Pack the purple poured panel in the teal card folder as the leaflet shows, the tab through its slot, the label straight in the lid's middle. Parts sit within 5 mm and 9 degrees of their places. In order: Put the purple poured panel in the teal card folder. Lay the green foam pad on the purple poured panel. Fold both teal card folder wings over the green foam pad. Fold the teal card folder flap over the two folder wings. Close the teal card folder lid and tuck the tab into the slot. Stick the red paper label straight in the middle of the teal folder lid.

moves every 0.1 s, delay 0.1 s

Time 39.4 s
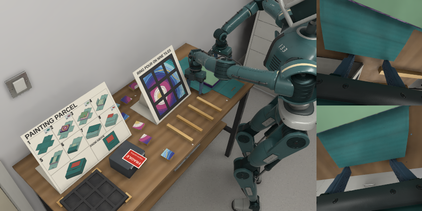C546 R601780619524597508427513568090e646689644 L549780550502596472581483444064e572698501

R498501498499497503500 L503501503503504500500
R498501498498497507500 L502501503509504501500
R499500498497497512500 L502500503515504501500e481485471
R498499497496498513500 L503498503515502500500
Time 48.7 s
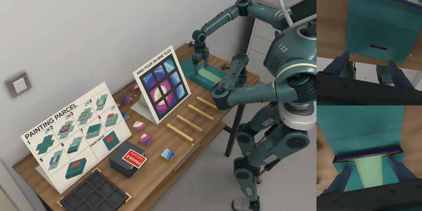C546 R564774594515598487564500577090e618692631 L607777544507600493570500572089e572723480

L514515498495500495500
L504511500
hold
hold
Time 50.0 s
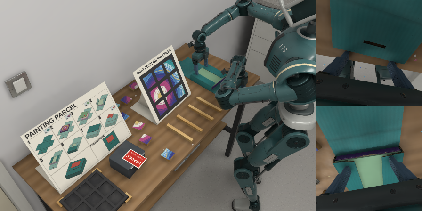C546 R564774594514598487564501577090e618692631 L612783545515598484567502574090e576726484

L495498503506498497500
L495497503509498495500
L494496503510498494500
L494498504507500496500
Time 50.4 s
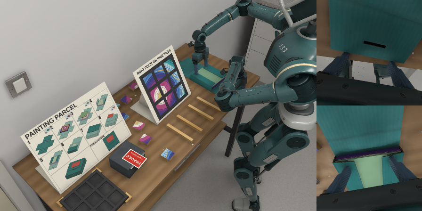C546 R564774594514598488564501577090e618692631 L612782545520597490567494574090e575727480

R504505500499500498500 L494500504504502499500
L494501503502502501500
L495501503501503502500
L495501503501503508500
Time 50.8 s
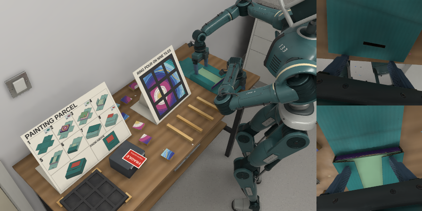C546 R563774594514598487564501577090e618692631 L611781545524597494568487572089e574728477

L496501504502503513500
L497499505504502513500e497492508
L497498505505501511500
L496498505506500510500
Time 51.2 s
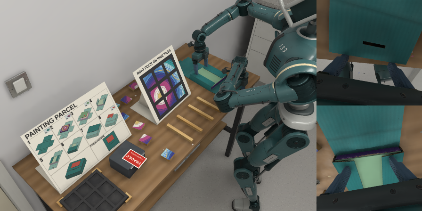C546 R563774594514598487564500577090e618692631 L611781545510599495570496571090e574726480

L496498504505500509500
L496498503503500506500
L497499503
hold
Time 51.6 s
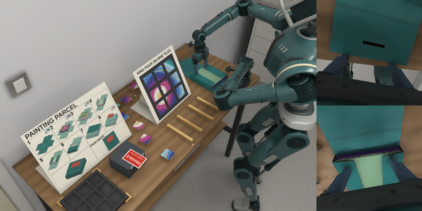C546 R563774594514598487564500577090e618692631 L610781546499600501571500571090e573725481

hold
L495489504501500502500
L493478507503500503500
L490474509506500506500
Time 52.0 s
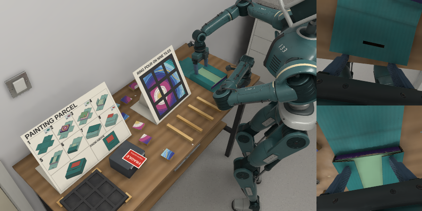C546 R563774594514598487564500577090e618692631 L610777546498600502570500571090e573724481

L489476511508500508500
L487478512510500510500
L486479514511500511500
L485481515511500511500
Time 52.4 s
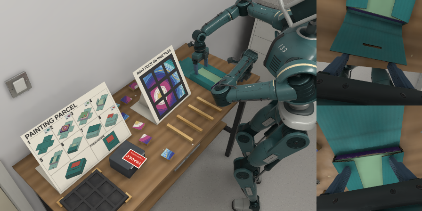C546 R563774594515598487564500577090e618692631 L605768551486598514571500571090e570719482

L485484515511500511500e495487502
L484488516512500511500
L482492518512500512500
L481497519512500512500
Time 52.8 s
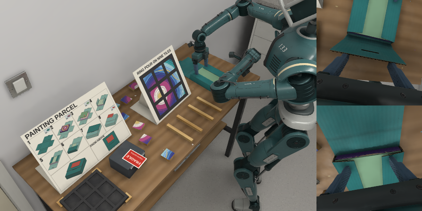C546 R564774594515598487564500577090e618691631 L598761558470590530571500571089e568715483

R504504499 L480501520511500511500
L479504520510500510500
R503503500 L480507520508500508500
L482510519505500504500e501500504
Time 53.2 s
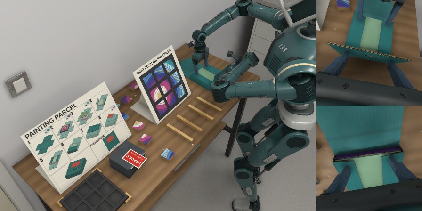C546 R564774594515598487564500577090e618691631 L589762566456579544571500571089e568714483

R503503500 L483512518
R503503500 L484516517
R503502500 L487521514
L493522509
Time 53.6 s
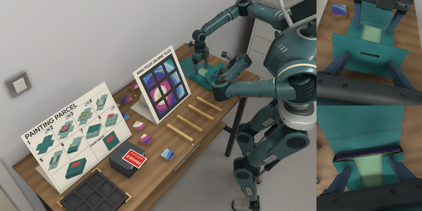C546 R564773594515598487564500577090e618692631 L582768574454576546570500571090e569715485

L497520504
L499514502
hold
hold
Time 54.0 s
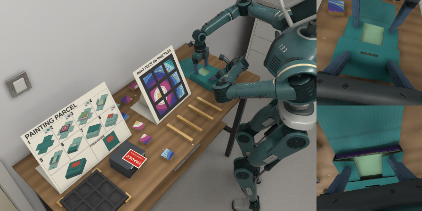C546 R564773594515598487564501577090e618691631 L581773575453576546570501571090e571718486

hold
R502504500500500499510
hold
R502504500
R501503502500500499461
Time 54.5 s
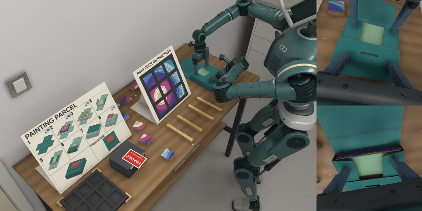C546 R564773594515598487564501577099e618691631 L580773575453576545570502571090e571718486

R495493508501500500500
R489483516504501503500
R482485523507503508500e503486503
R478494528510503512500
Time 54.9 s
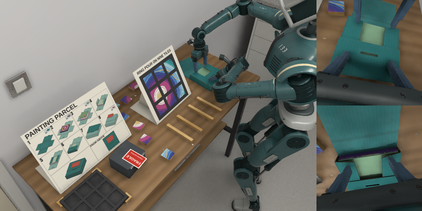C546 R562769597513599490565500576081e618690632 L580773575453576545570502571090e571718486

R476500531512503513500
R474502533512504512500
R473503534511505511500
R474506535509506510500
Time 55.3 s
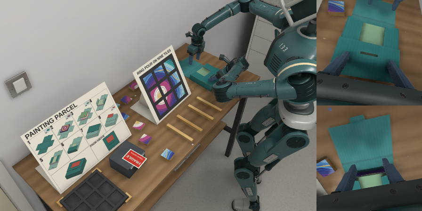C546 R551768610494600506569500573060e619687633 L580773575453576545570502571090e571717486

R474511538506508506500
R475516541502511502500
R479525536500511500500
R484530528500509500500
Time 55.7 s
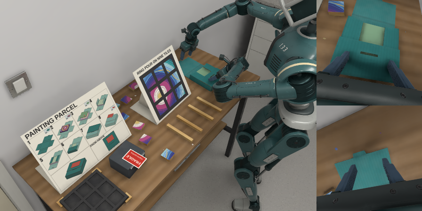C546 R540772626487598516577500563060e616691630 L580773575453576545570502571090e571717486

R491524515e487513487
R496514505
R499506501
hold
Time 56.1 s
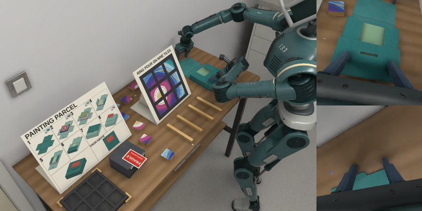C546 R536781634488598517582500557060e610697624 L580773575453575545570502571090e571718486

hold
R503502498500504501500
R506501496499507502500
R506501496498507501500
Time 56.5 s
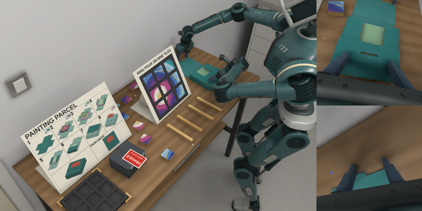C546 R536781633487598517583501555060e611696625 L580773575453575545570501571090e571718486

R504502497499505499500
R502502496
hold
R501501496500501496500
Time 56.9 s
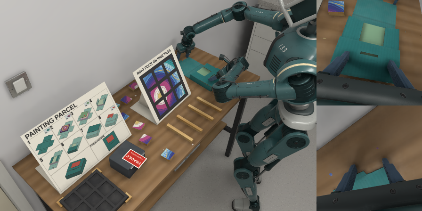C546 R537781634487597518587502550060e612696626 L581773575453576545570502571090e571718486

R501499495502501493500
R501498495503501491500
R501498495503501490500
R501499495504501490500
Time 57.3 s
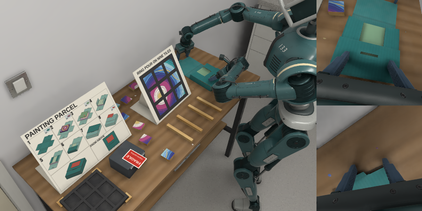C546 R537780634494597522587493550060e609696622 L581773575453576545570502571090e571718486

R501499495504501491500
R501500494502499494500
R502501494500496497500
hold
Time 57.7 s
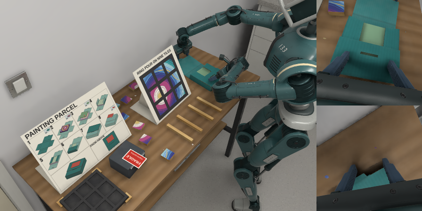C546 R537779633505596529585480549060e603697616 L581773575453576545570502571090e571718486

R501502495498499499500
hold
hold
R499502497498493500500
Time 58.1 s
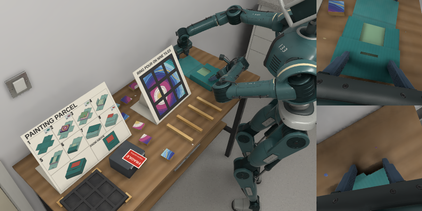C546 R538779633505596529583480552060e604697617 L581773575453576545570502571090e571718486

R497501498499488499500
R498499497502491494500
R500497496504498489500
R501498495503505491500
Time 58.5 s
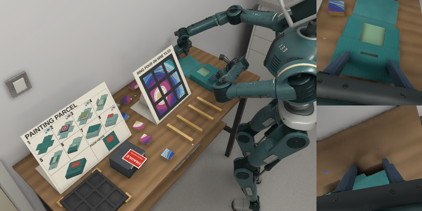C546 R537779633505595531577477560060e603697616 L581773575452576545570502571090e571718486

R503500494501510495500
R504501495499512497500
R504502495497511498500
R503504496492507503500
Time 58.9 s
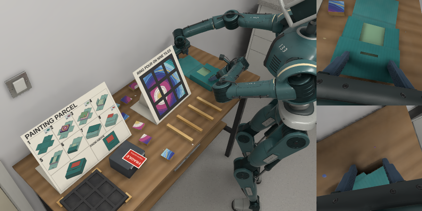C546 R538778633517593532582468548060e598700608 L580773575453576545570502571090e571718486

R502506496487502507500
R502506496485498508500
R502506496486495507500e516497522
R502506495487492507500e516497520
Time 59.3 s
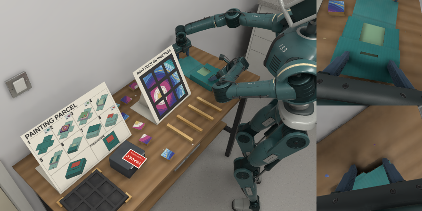C546 R538779632510598517586482548060e602699614 L581773575453576545570502571090e571718486

R502505495488490507500
R502503495488492508500
R502501496490493507500
R502500496493492504500
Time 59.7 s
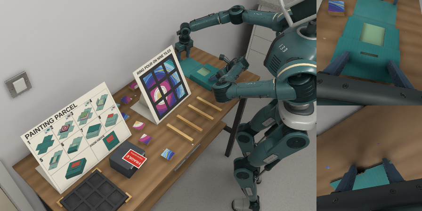C546 R539780631498600502581501559060e609699622 L581773575453576545570502571090e571718486

R502501496497490502500
R503502495500490498500
R503502495502492496500
R502504497503495495500
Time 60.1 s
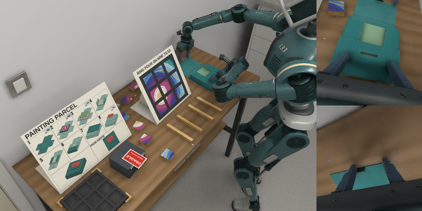C546 R539780630495600497573506568060e612699625 L581773575453576545570502571090e571718486

R502505498504498494500
hold
hold
hold
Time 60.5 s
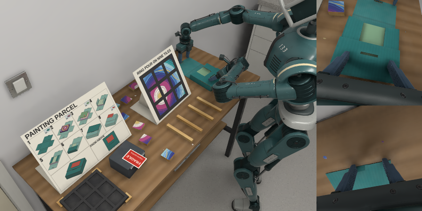C546 R540780629501600501571499571060e609699622 L581773575453576545570501571090e571718486

R494498494502499503500
R487495489504499506500
R481495491507500508500
R480498496508500509500
